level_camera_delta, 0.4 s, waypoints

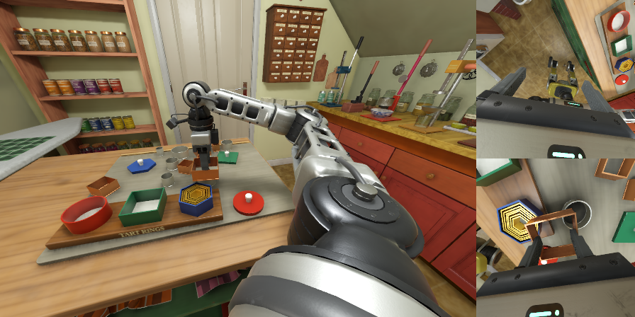R -100 265 426, 1 100 -1, -11 1 99, 55. L -367 -69 -70, 0 100 0, 51 0 86, 110. Base. Head -59 30. Camera 387, 0 49 87, 100 0 0

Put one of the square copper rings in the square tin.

R412495440499494500501 L500500501500500500500 E500500
